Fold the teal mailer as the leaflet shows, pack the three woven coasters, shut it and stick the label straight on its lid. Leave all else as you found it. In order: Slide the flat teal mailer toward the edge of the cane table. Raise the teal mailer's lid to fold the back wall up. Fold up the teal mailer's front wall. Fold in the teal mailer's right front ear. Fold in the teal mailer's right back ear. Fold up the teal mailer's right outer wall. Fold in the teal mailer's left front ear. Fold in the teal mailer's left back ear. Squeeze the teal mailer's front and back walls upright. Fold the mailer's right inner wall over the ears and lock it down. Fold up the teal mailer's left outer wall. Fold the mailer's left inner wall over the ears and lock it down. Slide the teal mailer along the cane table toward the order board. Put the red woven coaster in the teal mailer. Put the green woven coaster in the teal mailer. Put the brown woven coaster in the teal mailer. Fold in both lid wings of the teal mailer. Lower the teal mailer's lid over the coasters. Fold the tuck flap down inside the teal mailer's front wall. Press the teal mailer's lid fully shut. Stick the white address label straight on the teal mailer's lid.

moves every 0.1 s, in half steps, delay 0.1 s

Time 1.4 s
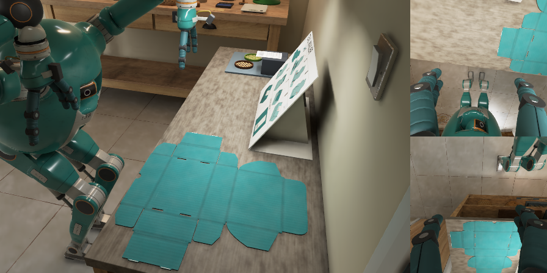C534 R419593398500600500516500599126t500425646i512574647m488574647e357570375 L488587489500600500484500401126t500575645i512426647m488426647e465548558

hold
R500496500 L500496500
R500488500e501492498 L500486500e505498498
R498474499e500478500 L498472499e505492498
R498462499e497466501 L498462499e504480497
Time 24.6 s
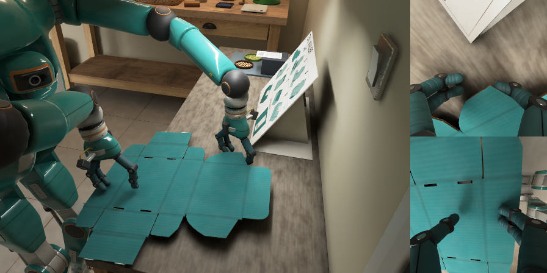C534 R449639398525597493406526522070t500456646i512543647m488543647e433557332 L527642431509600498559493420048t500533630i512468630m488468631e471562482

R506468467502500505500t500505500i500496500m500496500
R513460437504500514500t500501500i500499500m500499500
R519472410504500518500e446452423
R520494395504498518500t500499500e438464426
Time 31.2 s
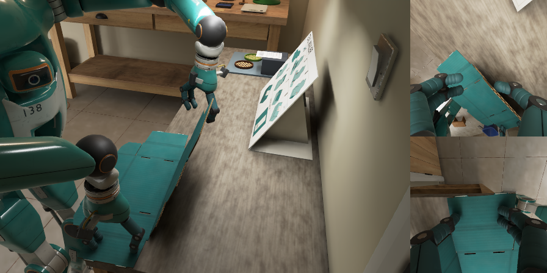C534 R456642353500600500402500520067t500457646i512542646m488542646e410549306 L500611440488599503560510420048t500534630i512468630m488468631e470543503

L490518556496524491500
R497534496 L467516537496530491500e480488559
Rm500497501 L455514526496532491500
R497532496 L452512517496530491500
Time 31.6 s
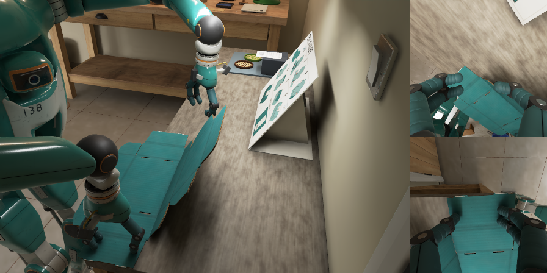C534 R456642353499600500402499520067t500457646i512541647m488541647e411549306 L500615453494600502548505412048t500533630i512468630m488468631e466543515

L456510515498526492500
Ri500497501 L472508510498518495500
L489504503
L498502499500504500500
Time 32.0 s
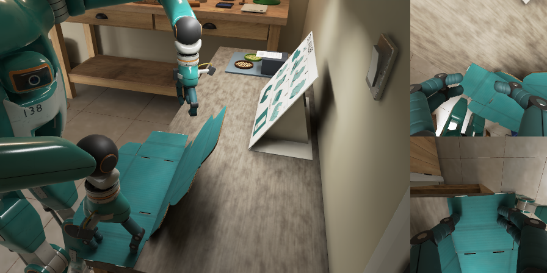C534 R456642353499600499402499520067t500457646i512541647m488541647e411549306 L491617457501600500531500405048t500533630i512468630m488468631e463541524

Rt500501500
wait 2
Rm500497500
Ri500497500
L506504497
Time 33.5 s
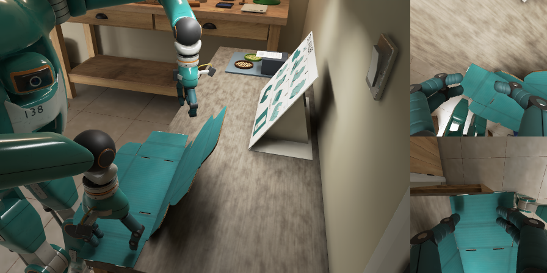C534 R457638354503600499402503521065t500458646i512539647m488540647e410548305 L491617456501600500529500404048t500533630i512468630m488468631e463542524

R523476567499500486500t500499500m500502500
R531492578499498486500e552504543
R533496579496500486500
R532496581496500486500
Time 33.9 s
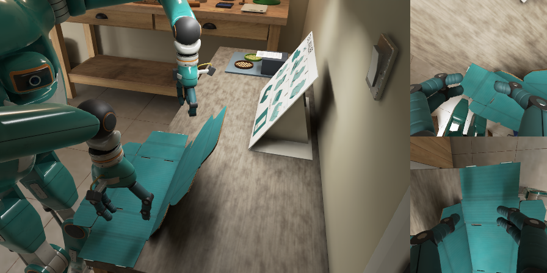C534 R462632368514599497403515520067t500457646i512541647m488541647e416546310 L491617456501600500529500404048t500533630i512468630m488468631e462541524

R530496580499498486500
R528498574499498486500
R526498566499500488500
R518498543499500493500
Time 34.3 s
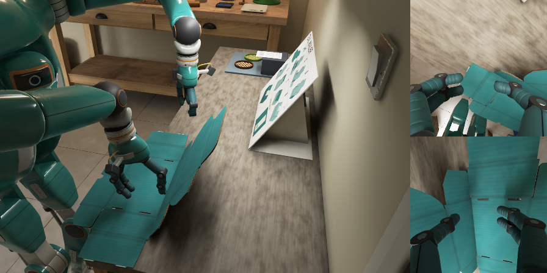C534 R469630384525597495405525519067t500457646i512541647m488542647e427548321 L491617456501600500529500404048t500533630i512468630m488468631e462541524

R508500523500500496500
hold
hold
hold
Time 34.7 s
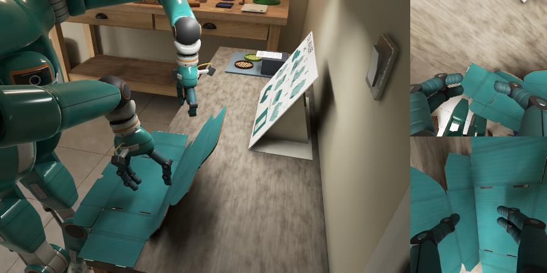C534 R471630389528596495406528519067t500457646i512541647m488542647e430549326 L491617456501600500529500404048t500533630i512468630m488468631e462541524

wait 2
R498504499
hold
R500504500
hold
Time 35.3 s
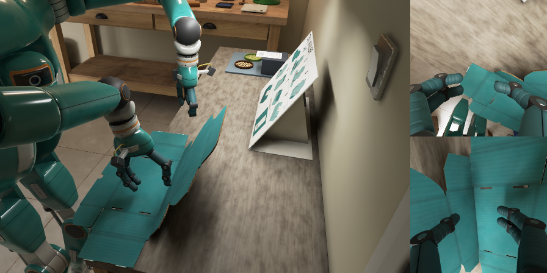C534 R471630389527596495406528519067t500457646i512541647m488542647e430549326 L491617456501600500529500404048t500533630i512468630m488468631e462541524

hold
B499500500
B491499500
B478498500
B462497500
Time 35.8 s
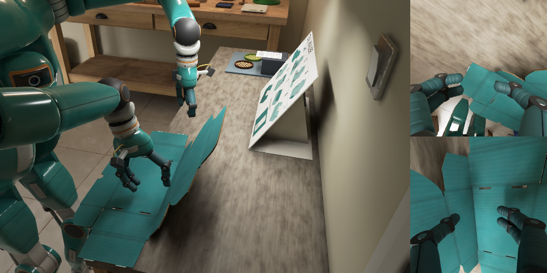C534 R470631389527596495406527519067t500457646i512541647m488542647e429549326 L489618457500600500529500404048t500533630i512468630m488468631e461541524

L490496502 B450496501
B444495501
B445495500
B451496500
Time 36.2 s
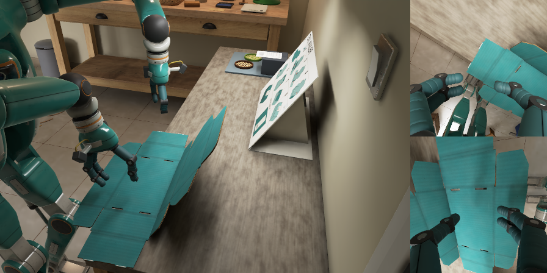C534 R447630393528596495406528519067t500457646i512541647m488542647e410549329 L467617460501600500529500404048t500533630i512468630m488468631e442541527

B462497500
B476498500
hold
hold
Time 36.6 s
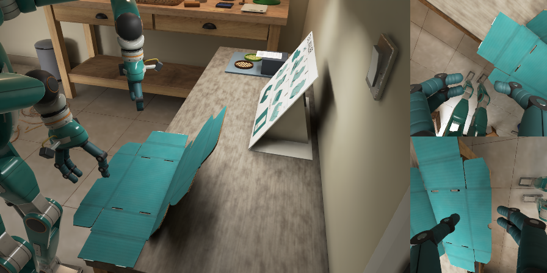C534 R432630395528596495406528519067t500457646i512541647m488542647e392550332 L452617463501600500529500404048t500533630i512468630m488468631e424541530

hold
hold
hold
hold
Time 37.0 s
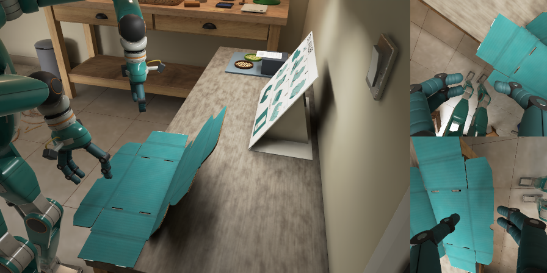C534 R434630395527596495406528519067t500457646i512541647m488542647e393550332 L454617462500600500529500404048t500533630i512468630m488468631e425542530

hold
hold
hold
hold
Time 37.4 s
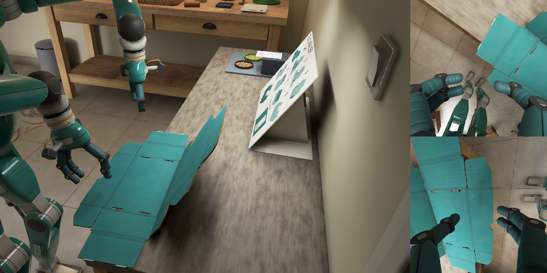C534 R434630395527596495406528519067t500457646i512541647m488542647e393550332 L453617462501600500529500404048t500533630i512468630m488468631e425542530

Lt500501500i500499501m500499501
Lt500512506i500488507m500487507
Lt500535508i500463510m500462510
Lt500555501i500447504m500447504
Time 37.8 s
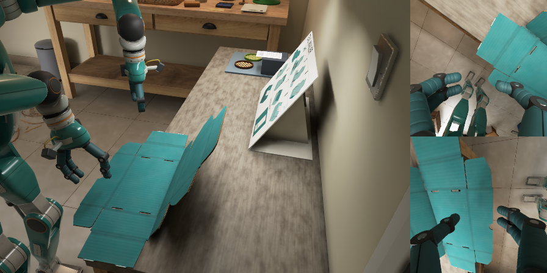C534 R434630395527596495406528519067t500457646i512541647m488542647e393550332 L453617462501600500529500404063t500540634i512460635m488460636e425541530

Lt500551492i500446491m500447491
Lt500533489i500467489m500468489
Lt500517491i500484491m500483491
Lt500508494i500493495m500493495
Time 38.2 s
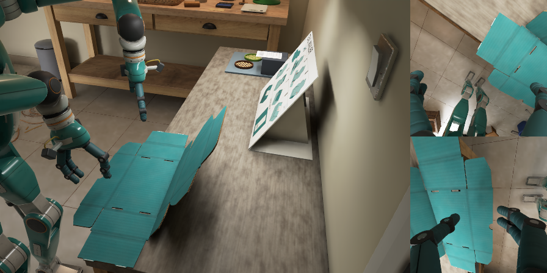C534 R434630395527596495406528519067t500457646i512541647m488542647e393550332 L453617462501600500529500404126t500597629i512402632m488403632e425541530

Lt500503497
R500502500 L506504492500504500500t500496503i500504502m500504502
R501506503 L523512465500518500500t500497503i500504503m500502502
R503510504500502500500 L540522438500530500500t500500501i500501501m500501501
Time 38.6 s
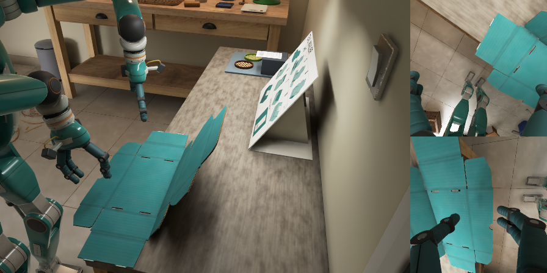C534 R434631395527596495406528519067t500457646i512541647m488542647e393550332 L454618461501600500527500404126t500600627i512402631m488401631e425542529

R504512502 L549526426500536500500t500497502i500503502m500504502
R503512504500502500500 L549526426500538500500t500489507i500510506m500510506
R502512505500502500500 L548524428500536500500t500498501i500499499m500499499
R502512505500504500500 L547528430498534499500t500502499i500498498m500498498
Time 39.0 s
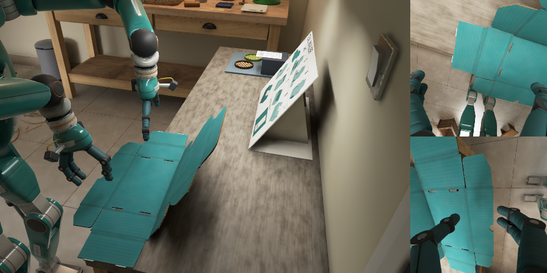C534 R434633396527596494406528520067t500457646i512541647m488542647e394551333 L464623446500600500500500400126t500593632i512407635m488407635e432548514

R503512504 L544540435498528499500m500497498
R503512504 L535556448501520498500
R503512504500502500500 L519570469501510498500
R502510505 L506568489
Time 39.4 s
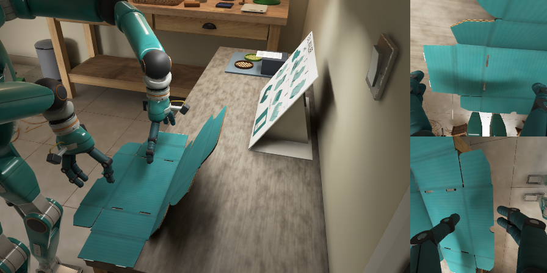C534 R435636397527596494406528522067t500457646i512541647m488542647e394553335 L472633433499600501482500402126t500597630i512405633m488404632e434555496

L502546501
R502502501 L502522501
hold
hold
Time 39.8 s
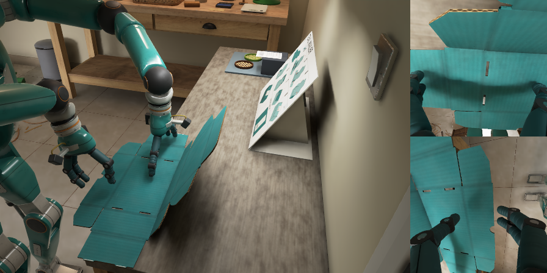C534 R435637397527596494407528522067t500457646i512541647m488542647e395554335 L473641432500600500481500402126t500597630i512405633m488404632e434561492

hold
hold
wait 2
R500498500 L497498501
hold
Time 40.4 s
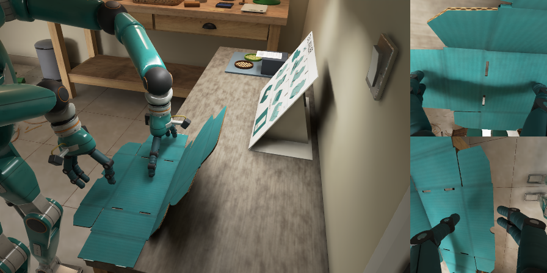C534 R435637397527596494407528522067t500457646i512541647m488542647e395554335 L473641432500600500482500402126t500597630i512405633m488404632e434561493

L499498502
hold
hold
L500502500
L500504500
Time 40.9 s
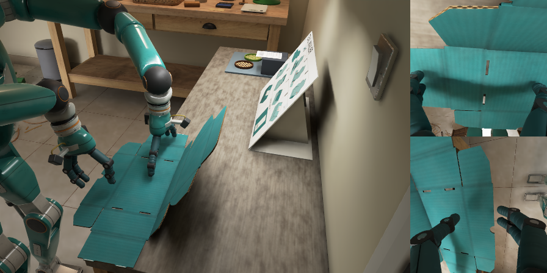C534 R435637397527596494407528522067t500457646i512541647m488542647e395554335 L473641433500600500482500402126t500597630i512405633m488404632e434561493

L500506500
L500508500
L500508500
L500508500
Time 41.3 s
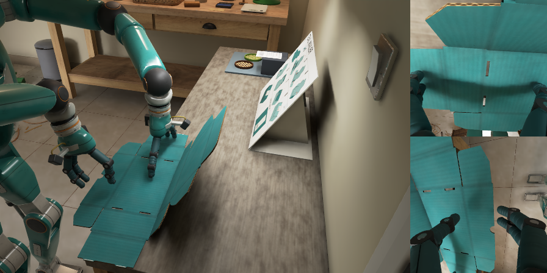C534 R435637397527596494407528522067t500457646i512541647m488542647e395554335 L473642433500600500482500402126t500597630i512405633m488404632e434562493

L503506499500502500500
L514508496500506500500
L521506495500510500500
L514504496
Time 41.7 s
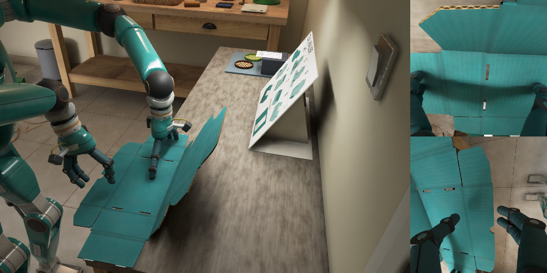C534 R435637397527596494407528522067t500457646i512541647m488542647e395554335 L475644432500600501478500402126t500597630i512405633m488403632e433563490

Li500498499
Lt500499500
hold
L500504500
L500508500t500501500
L500514500t500499501i500503502m500503502
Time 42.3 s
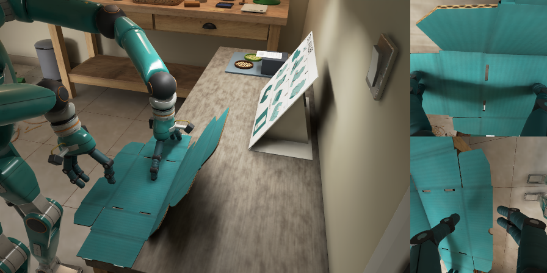C534 R435637397527596494407528522067t500457646i512541647m488542647e395554335 L475644432500600501477501403126t500597629i512403632m488403632e433564489

L499518502t500495504i500506504m500506504
L499522502t500491506i500509506m500509506
L499526502
L499528502t500492505i500508505m500508505
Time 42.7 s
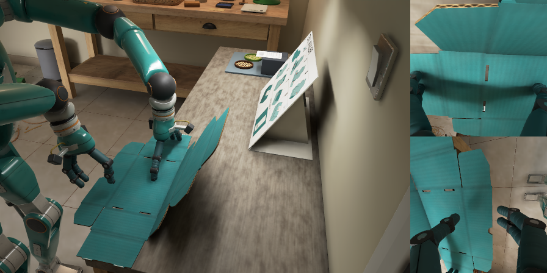C534 R435637397527596494407528522067t500457646i512541647m488542647e395554336 L476644432501600501477501403126t500597629i512403632m488403632e433564489

L499530502
hold
hold
R506520497
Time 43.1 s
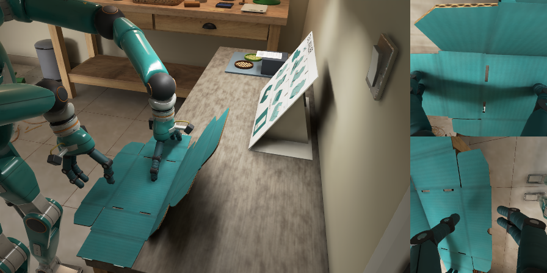C534 R435637397527596494407528522067t500457646i512541647m488542647e395555336 L476645432501600501477501403126t500598629i512403632m488403632e433564488

R510538494
R525534491500498500500
R544512490500496500500 L499528502
R541490490501498503500
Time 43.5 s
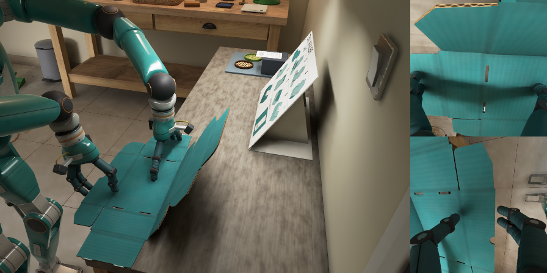C534 R439643396527596494406527521069t500457646i512543647m488543647e395559336 L476645432501600501477501403126t500598628i512403632m488403632e433564488

R531472494
R525458495501500503500i500498499
R524452497501500503500i500496499m500495499e503464499
R529452497501500503500i500494499m500493499 Lt500492506i500507505
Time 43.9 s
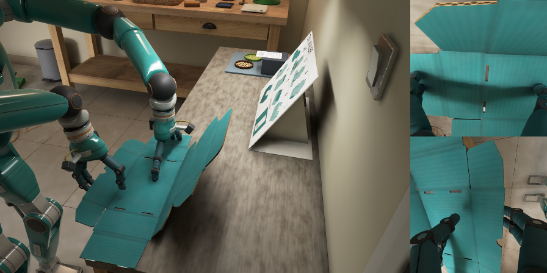C534 R442638395524597494405525521073t500457646i512546647m488547647e395556336 L476645431501600501478501402126t500598628i512403632m488403632e433564488

R534458496501500503500i500493499
R540464494503500504500m500493500
R545470492503500504500i500494500m500493500
R549480492502500505500i500494500m500493500 L496530503
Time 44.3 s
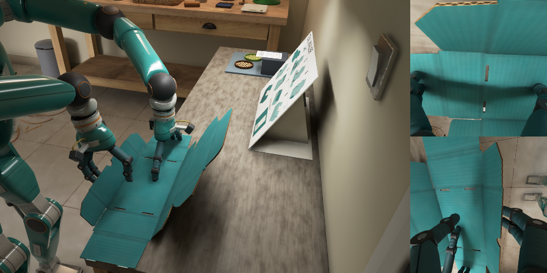C534 R450629393522598495405522521070t500457646i512544646m488544646e396550338 L476645431501600501478501402126t500598629i512403632m488403632e433564488

R550490491i500494500m500493500
R550500491501502503500i500494500
R550508491503502504500m500493500
R548518491502500505500
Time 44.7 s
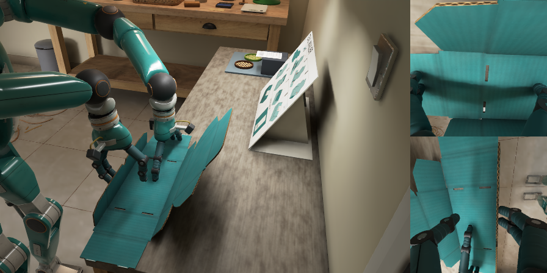C534 R458629391519598496404519521068t500457646i512542646m488542646e398551341 L476645431501600501478501402126t500598629i512403632m488403632e433564488

R543524491
R528518495
R510506498i500497501m500496500
R490490502i500498501m500497500
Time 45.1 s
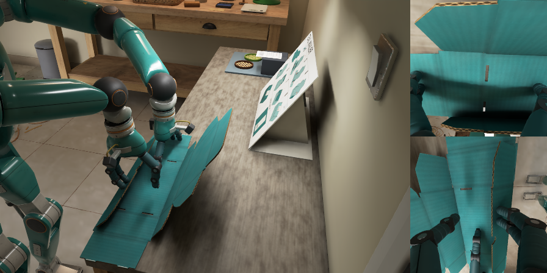C534 R464632390517599496404517521066t500457646i512540646m488540647e400555345 L476645431501600501478501402126t500598629i512403632m488403632e433564488

R472480505499500497500i500499501m500498500
R461480509498500495500
R456488510498500495500i500501500m500499500
R454500509498500495500m500500499
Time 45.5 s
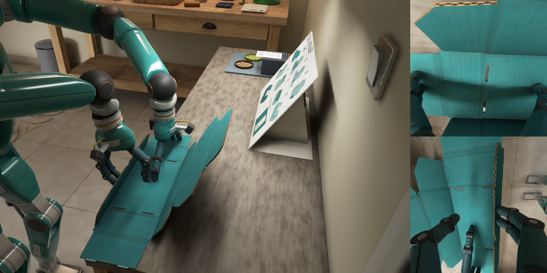C534 R456628392520598496404520521066t500457646i512539647m488539647e398551340 L476645431501600501478501402126t500598629i512403632m488403632e433564488

R457500509i500502500m500501500
R469470506499502497500m500501500e492470485
R482438504m500502501
R492444502i500501499m500502500
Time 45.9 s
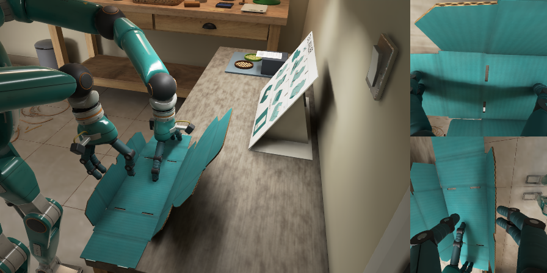C534 R448621393523597495405523521067t500457646i512541647m488540647e395545336 L476645431501600501478501402126t500598629i512403632m488403632e433564488

R497472501
L496532503
hold
hold
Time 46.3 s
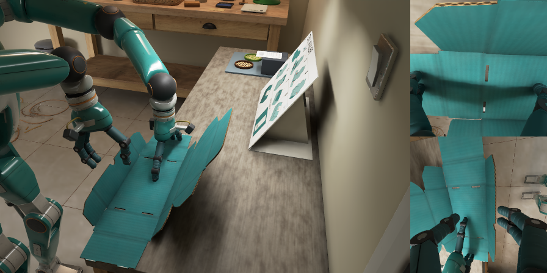C534 R448618394522597495405523521068t500457646i512542646m488542646e395543336 L476645431501600501478501402126t500598629i512403632m488403632e433564488

hold
hold
R506504501
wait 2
R505502498
hold
R504502497
R499502468504498502500
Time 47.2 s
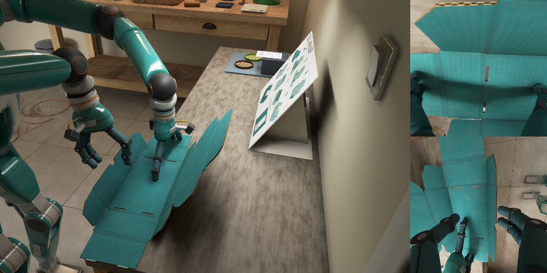C534 R448618394522597495405523521068t500457646i512542646m488542646e395543336 L476645431501600501478501402126t500598629i512403632m488403632e433564488

R494504431508498502500
R494510410527496501500
R495516411547494500500t500501500i500499500m500499500
R496520414558494502500
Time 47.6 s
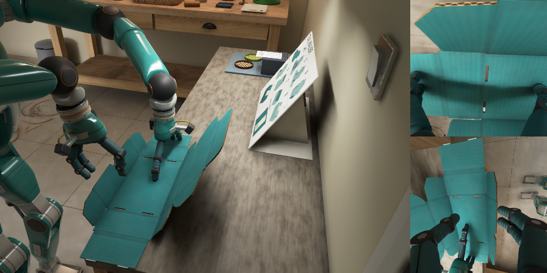C534 R446619380521597509404519522068t500457646i512542646m488542646e382547319 L476645431501600501478501402126t500598629i512403632m488403632e433564488

R498522415561494501500
R496526418561494501500
R495532420559494500500
R494540431557492499500
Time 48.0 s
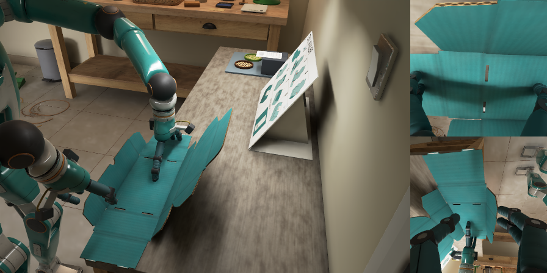C534 R444623365519587546403509524067t500457646i512541646m488541647e367555308 L476645431501600501478501402126t500598629i512403632m488403632e433564488

R491546445556492498500
R491538466539496498500
R495522484521498500500
R502506496507498499500
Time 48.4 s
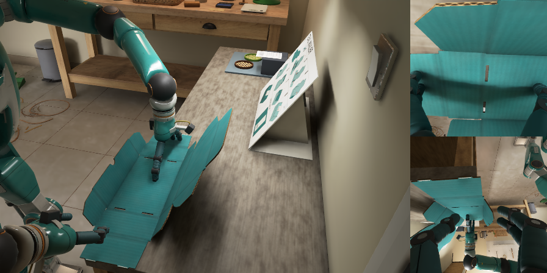C534 R442631354517564575403500522067t500458646i512541646m488541647e361571307 L476645431501600501478501402126t500598629i512403632m488403632e433564488

hold
hold
R501518514
R502532530
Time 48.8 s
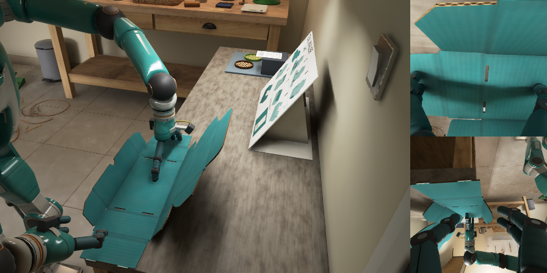C534 R441631353517561577402500521067t500458646i512541646m488541647e361573307 L476645431501600501478501402126t500598629i512403632m488403632e433564488

R503536540
R509530543500498500500
R516524542
R522518539
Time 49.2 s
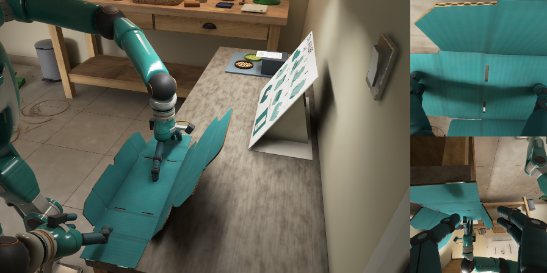C534 R442637361517561577402500521067t500458646i512541646m488541647e362577309 L476645431501600501478501402126t500598629i512403632m488403632e433564488

R523510524
R523504508
R531496496
R539490496
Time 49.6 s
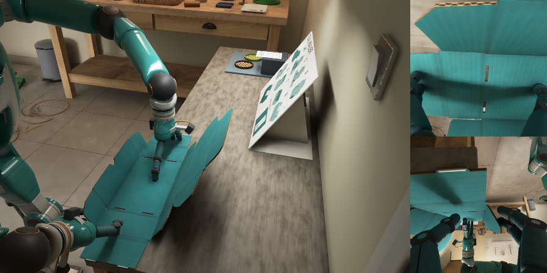C534 R446639366516562577402500520067t500458646i512541646m488541646e368579314 L476645431501600501478501402126t500598629i512403632m488403632e433564488

R545488501
R544490510
R541492517m500498500
R537496524m500497500
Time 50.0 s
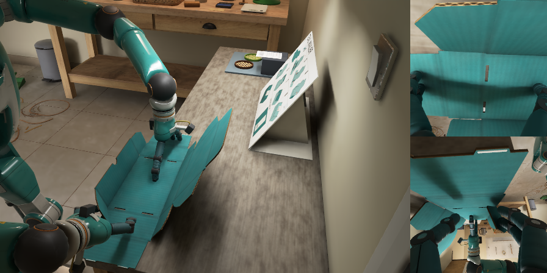C534 R454637367516562577402501520067t500458646i512541646m488543647e373578318 L476645431501600501478501402126t500598629i512403632m488403632e433564488

R531500530
R525502538m500496500
R516504542
R506504544501500503500
